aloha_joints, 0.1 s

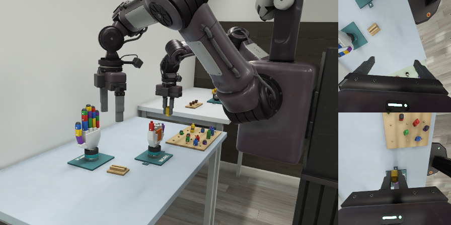R joints 127 22 -123 89 -73 34 54, 527 -127 178, 0 0 -100, -99 -14 0, 17. L joints 160 43 -147 105 -81 43 -163, 444 311 270, 0 0 -100, -91 41 0, 110. Torso joints 626. Base. Camera -105 860 466, 52 -82 -24, -84 -54 5
[2.796, 0.754, -2.562, 1.837, -1.408, 0.748, -2.849, 1.00, 2.211, 0.382, -2.142, 1.557, -1.282, 0.588, 0.951, 0.15, 0.626, 0.000, 0.000, 0.000]

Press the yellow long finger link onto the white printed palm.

[2.798, 0.753, -2.562, 1.834, -1.410, 0.751, -2.851, 1.00, 2.222, 0.265, -2.102, 1.522, -1.270, 0.640, 1.046, 0.00, 0.626, 0.000, 0.000, 0.000]
